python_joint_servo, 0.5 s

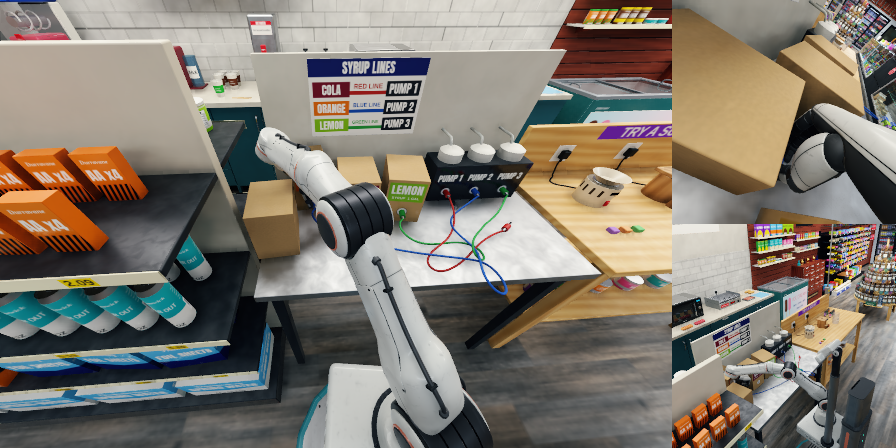R joints -34 42 60 -64 103 85, 695 279 62, 8 11 -99, 23 -97 -9, 12, tips 20 49 176, 33 84 178, 10 80 179, -14 60 80, -31 60 72. Torso joints 403. Base. Camera 22 162 622, 71 4 -70, 6 -100 0
arm.servo_j([-0.587, 0.736, 1.047, -1.118, 1.806, 1.478])
arm.gripper.move(0.012)
arm.move_thumb(0.020, 0.049, 0.176)
arm.move_index(0.033, 0.084, 0.178)
arm.move_middle(0.010, 0.080, 0.179)
arm.move_ring(-0.014, 0.060, 0.080)
arm.move_little(-0.031, 0.060, 0.072)
torso.move(0.403)
base.move(0.000, 0.000, 0.000)

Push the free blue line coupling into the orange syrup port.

arm.servo_j([-0.588, 0.747, 1.030, -1.123, 1.805, 1.479])
arm.gripper.move(0.000)
arm.move_thumb(0.024, 0.074, 0.167)
arm.move_index(0.032, 0.073, 0.174)
arm.move_middle(0.008, 0.066, 0.172)
arm.move_little(-0.031, 0.059, 0.072)
